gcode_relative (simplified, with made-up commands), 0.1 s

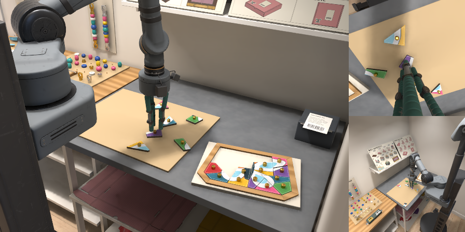R 464 -20 48, 1 1 -100, -42 91 0, 24. Base. Camera -350 -589 666, 74 45 -50, 52 -85 1

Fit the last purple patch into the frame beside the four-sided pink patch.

G91 G1 X0.6 Y0.8 Z-4.0
